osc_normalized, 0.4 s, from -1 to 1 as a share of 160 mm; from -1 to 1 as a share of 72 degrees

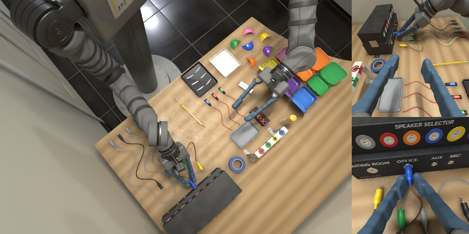R 589 -329 812, 74 -23 -64, -20 -97 12, 12. L 582 -26 935, -13 -90 -42, -94 24 -24, 45. Camera 518 -311 1747, -13 15 -98, 78 62 -1

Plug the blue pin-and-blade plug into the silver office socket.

[0.012, -0.002, -0.001, 0.000, 0.000, 0.000, 1.00, 0.000, 0.001, 0.000, 0.000, 0.000, 0.000, 0.27]
